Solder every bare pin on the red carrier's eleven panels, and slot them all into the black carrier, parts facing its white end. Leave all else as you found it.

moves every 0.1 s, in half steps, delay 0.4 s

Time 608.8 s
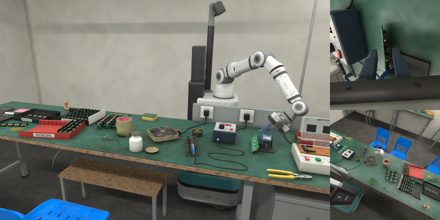C518 R636634554432570521567571480024e649536610

hold
hold
hold
hold
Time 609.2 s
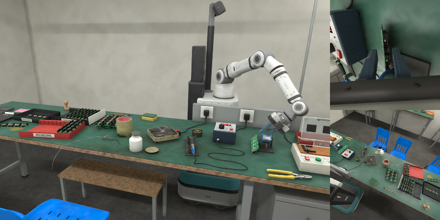C518 R636634554432570521567571480024e649536610

hold
hold
hold
hold
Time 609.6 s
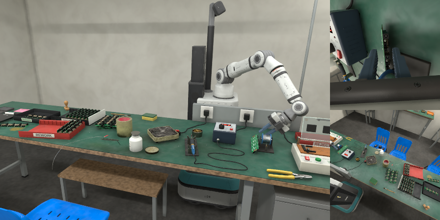C518 R636634554432570521567571480024e649536610

hold
hold
hold
hold
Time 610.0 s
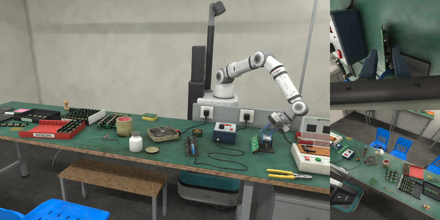C518 R636634554432570521567571480024e649536610

hold
hold
hold
hold
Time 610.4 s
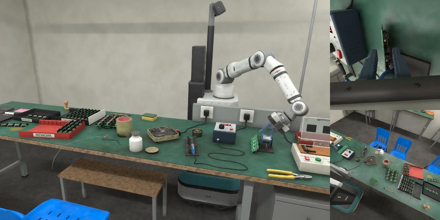C518 R636634554432570521567571480024e649536610

R487512503
R475524508
R471530509498500499500
R475524508
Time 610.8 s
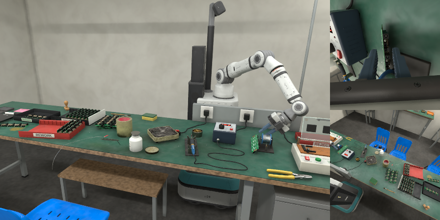C518 R636634554432570521567571480024e649536610

R486514505
hold
R500500500
R500500500500500500476
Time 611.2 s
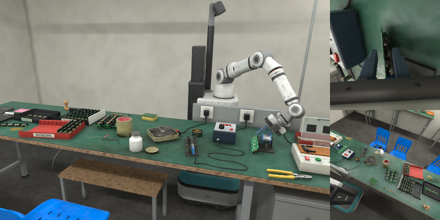C518 R632638555432570521567571479024e647536609

hold
hold
hold
hold
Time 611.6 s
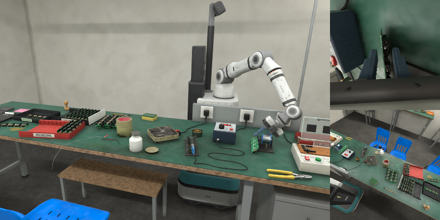C518 R630640556432570521567571479024e646536609

hold
R499496502
R493482504499500498500
R484466504498500493500
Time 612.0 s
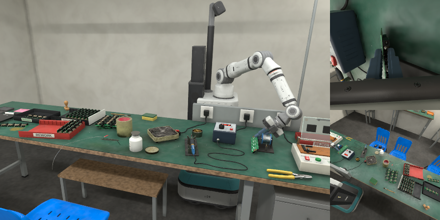C518 R630640556432570521567571479008e646536608

R482448503494500484500
R484438506491500473500
R484434506490500468500
R486438506491500466500
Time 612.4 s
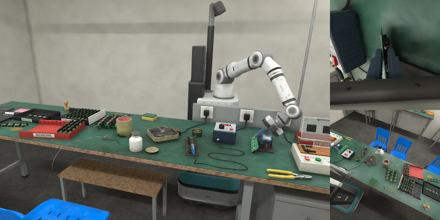C518 R630639556432571521567571479008e646535609

R488444507489500466500
R487446509489500466500
R487448509489500466500
R488450507489500466500
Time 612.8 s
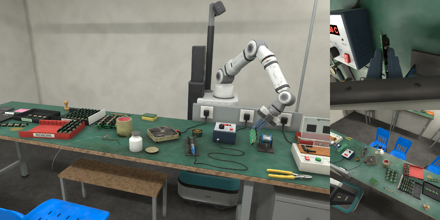C518 R626627557446582516579557476008e638518616

R488448507490500468500
R488446507490500468500
R490450508490500468500
R490456506491500473500
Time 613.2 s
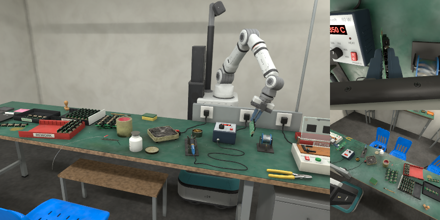C518 R623615559469595509590533472008e628504626

R493474504494500484500
R498492501
hold
hold
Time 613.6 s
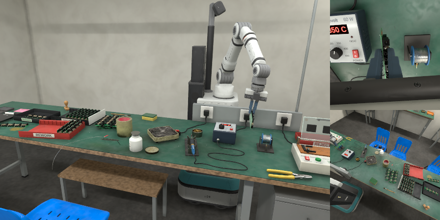C518 R621605561492600502595508471008e619494637

hold
hold
hold
hold
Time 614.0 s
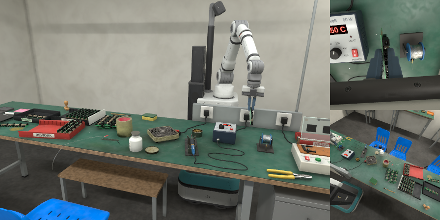C518 R620601561500600499596500471008e617492639

hold
hold
hold
hold
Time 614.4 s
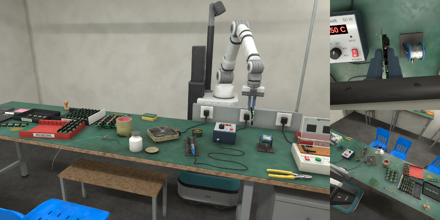C518 R620601561500600499596500471008e617492639

hold
B497500500
B493500500
B490500499
